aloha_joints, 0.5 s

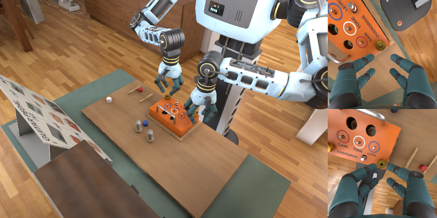R joints 39 25 -62 115 49 -109 143, 350 -56 114, -3 -1 -100, 32 -95 0, 20, tips 18 -19 129, 19 17 129, -19 17 129, -19 -17 129. L joints 56 42 -79 117 62 -91 36, 379 123 105, 1 2 -100, -80 60 0, 34, tips 19 25 131, 19 -25 131, -19 -25 131, -19 25 131. Torso joints 706. Base. Camera 875 367 665, -54 -46 -71, -68 73 5
[0.985, 0.737, -1.373, 2.044, 1.077, -1.595, 0.620, 0.30, 0.019, 0.025, 0.131, 0.019, -0.025, 0.131, -0.019, -0.025, 0.131, -0.019, 0.025, 0.131, 0.673, 0.430, -1.081, 2.010, 0.858, -1.899, 2.503, 0.18, 0.018, -0.019, 0.129, 0.019, 0.017, 0.129, -0.019, 0.017, 0.129, -0.019, -0.017, 0.129, 0.706, 0.000, 0.000, 0.000]

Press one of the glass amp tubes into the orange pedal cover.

[1.040, 0.843, -1.367, 1.984, 1.190, -1.528, 0.072, 0.30, 0.019, 0.025, 0.131, 0.019, -0.025, 0.131, -0.019, -0.026, 0.131, -0.019, 0.025, 0.130, 1.048, 0.472, -1.280, 1.816, 1.128, -1.728, 1.759, 0.27, 0.018, -0.023, 0.131, 0.019, 0.023, 0.131, -0.019, 0.023, 0.131, -0.019, -0.023, 0.132, 0.706, 0.000, 0.000, 0.000]
